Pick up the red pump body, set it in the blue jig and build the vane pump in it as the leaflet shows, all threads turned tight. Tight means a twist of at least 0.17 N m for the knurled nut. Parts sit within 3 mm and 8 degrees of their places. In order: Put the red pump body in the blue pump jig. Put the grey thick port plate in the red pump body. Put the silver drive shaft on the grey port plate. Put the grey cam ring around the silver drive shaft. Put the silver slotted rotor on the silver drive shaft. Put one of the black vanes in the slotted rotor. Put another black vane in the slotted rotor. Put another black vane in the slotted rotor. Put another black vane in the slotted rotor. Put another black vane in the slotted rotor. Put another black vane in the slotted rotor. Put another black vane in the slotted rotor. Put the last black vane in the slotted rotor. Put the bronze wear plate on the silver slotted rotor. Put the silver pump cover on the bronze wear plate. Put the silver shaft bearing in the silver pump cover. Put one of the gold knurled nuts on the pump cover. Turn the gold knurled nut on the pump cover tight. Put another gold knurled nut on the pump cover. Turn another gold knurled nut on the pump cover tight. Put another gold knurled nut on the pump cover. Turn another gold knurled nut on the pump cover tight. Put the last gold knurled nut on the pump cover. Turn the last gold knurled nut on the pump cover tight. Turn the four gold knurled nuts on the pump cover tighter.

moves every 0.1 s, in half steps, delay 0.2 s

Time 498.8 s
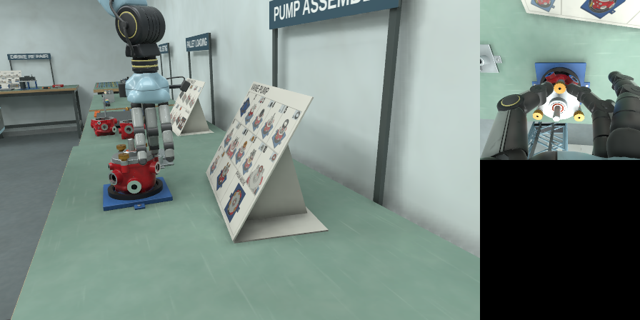C516 R449553468498600507529507404025t500475675i530597674m500523678r470604673e377399491

R499502501t500499501i500516490m500501500r500514490
Ri500513491r500509493
Ri500509494m500501500r500513489
Ri500506496r500509492
Ri500505496r500508493
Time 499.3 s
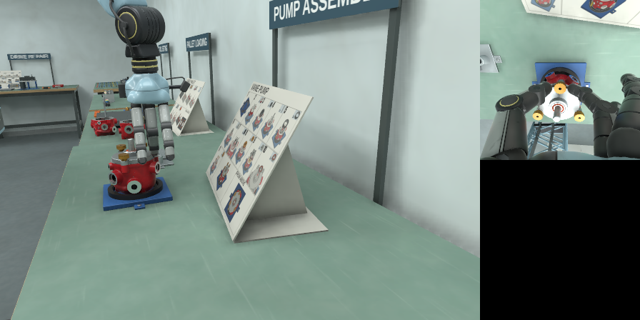C516 R449554468498600507529507404030t500472676i530614664m500525678r470615666e377399491

Ri500505496
R499486499
R499464499500498500500
R496448496499478499500
R489450488497444497500
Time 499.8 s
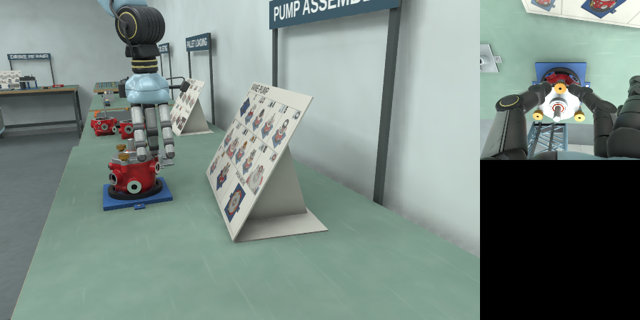C516 R449553468498600506529507404030t500472676i530624657m500526678r470624657e376398491

R485464481496418498500
R480476475496408498500
R479484473496406498500
R476490470497406500500
R476494470497406500500
